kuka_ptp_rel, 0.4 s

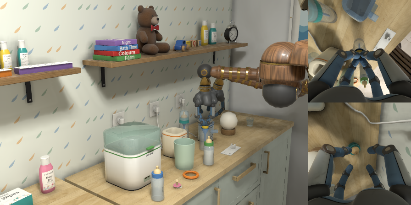R joints 37 69 -73 87 54 -90 81, 860 -218 966, 34 1 -94, 73 -64 26, 73, tips 0 -46 179, 46 0 179, 0 46 179, -46 0 179. L joints -69 87 88 107 -86 -94 48, 635 53 1005, 0 -3 -100, -7 -100 3, 9, tips 0 16 178, 12 0 176, 0 -12 175, -13 0 176. Torso joints 316. Base. Camera -605 1354 1561, 77 -59 -24, -61 -79 -2

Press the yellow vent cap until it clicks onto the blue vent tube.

R: PTP_REL {A1 -0.21, A2 0.06, A3 0.02, A4 -0.40, A5 0.05, A6 0.08, A7 -0.13}
R: GRIP(73.0)
L: PTP_REL {A1 0.12, A2 -0.64, A3 0.62, A4 -0.36, A5 0.77, A6 0.36, A7 0.22}
L: GRIP(0.0)
L: SET_thumb({thumb_x 0.0, thumb_y -6.0, thumb_z -3.5})
L: SET_index({index_x -9.4, index_y 0.1, index_z -5.4})
L: SET_middle({middle_x 0.0, middle_y 9.6, middle_z -5.4})
L: SET_ring({ring_x 9.2, ring_y 0.0, ring_z -5.3})
